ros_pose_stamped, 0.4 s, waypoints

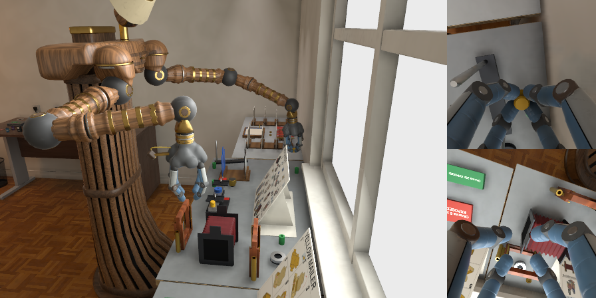R 458 -581 320, 0 0 -100, 46 89 0, 44, tips 0 -32 179, 32 0 179, 0 32 179, -32 0 179. L 860 420 124, 10 12 -99, 79 59 15, 15, tips 0 17 178, 17 0 178, 0 -18 178, -18 0 178. Base. Camera 728 -1551 835, -14 93 -34, 99 14 -2
right_pose: {position: {x: 0.4579, y: -0.5810, z: 0.3203}, orientation: {x: 0.235, y: 0.972, z: -0.001, w: 0.002}}
right_gripper: {position: 0.0444}
right_thumb: {thumb_x: 0.0000, thumb_y: -0.0321, thumb_z: 0.1790}
right_index: {index_x: 0.0319, index_y: 0.0000, index_z: 0.1788}
right_middle: {middle_x: 0.0000, middle_y: 0.0320, middle_z: 0.1788}
right_ring: {ring_x: -0.0320, ring_y: 0.0000, ring_z: 0.1786}
left_pose: {position: {x: 0.8605, y: 0.4201, z: 0.1242}, orientation: {x: 0.446, y: 0.892, z: 0.076, w: 0.019}}
left_gripper: {position: 0.0155}
left_thumb: {thumb_x: 0.0000, thumb_y: 0.0170, thumb_z: 0.1777}
left_index: {index_x: 0.0168, index_y: -0.0001, index_z: 0.1785}
left_middle: {middle_x: 0.0000, middle_y: -0.0180, middle_z: 0.1782}
left_ring: {ring_x: -0.0179, ring_y: 0.0003, ring_z: 0.1779}
base: {forward: 0.0000, left: 0.0000, turn_left: 0.000}

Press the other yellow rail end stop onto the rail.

right_pose: {position: {x: 0.4574, y: -0.5805, z: 0.3206}, orientation: {x: 0.237, y: 0.972, z: 0.002, w: 0.002}}
right_index: {index_x: 0.0326, index_y: 0.0000, index_z: 0.1787}
right_middle: {middle_x: 0.0000, middle_y: 0.0319, middle_z: 0.1787}
right_ring: {ring_x: -0.0327, ring_y: 0.0000, ring_z: 0.1786}
left_pose: {position: {x: 0.8069, y: 0.3718, z: 0.1742}, orientation: {x: 0.552, y: 0.831, z: 0.062, w: 0.016}}
left_gripper: {position: 0.0009}
left_thumb: {thumb_x: 0.0000, thumb_y: -0.0006, thumb_z: 0.1669}
left_index: {index_x: -0.0109, index_y: -0.0001, index_z: 0.1598}
left_middle: {middle_x: 0.0000, middle_y: 0.0096, middle_z: 0.1605}
left_ring: {ring_x: 0.0090, ring_y: 0.0004, ring_z: 0.1599}
base: {forward: -0.0003, left: 0.0004, turn_left: 0.000}
